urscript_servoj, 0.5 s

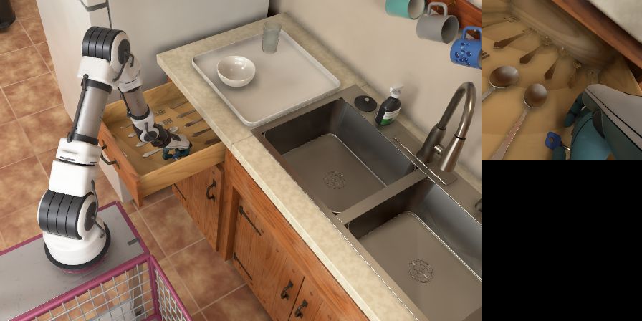R joints 45 47 -9 126 44 -26 -1, 533 -550 725, 0 2 -100, -8 -100 -2, 19, tips 17 23 106, 17 70 107, 6 44 74, -10 41 66. Camera -524 -4 2121, 51 -40 -76, -55 -83 7
servoj([0.7876, 0.8185, -0.1570, 2.1987, 0.7739, -0.4559, -0.0152])
rq_move(204)
set_thumb([0.017, 0.023, 0.106])
set_index([0.017, 0.070, 0.107])
set_middle([0.006, 0.044, 0.074])
set_ring([-0.010, 0.041, 0.066])

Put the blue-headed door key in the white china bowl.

servoj([0.7928, 0.8448, -0.1441, 2.1921, 0.7697, -0.4738, 0.0068])
rq_move(227)
set_thumb([0.018, 0.028, 0.106])
set_index([0.018, 0.062, 0.108])
set_middle([0.006, 0.044, 0.075])
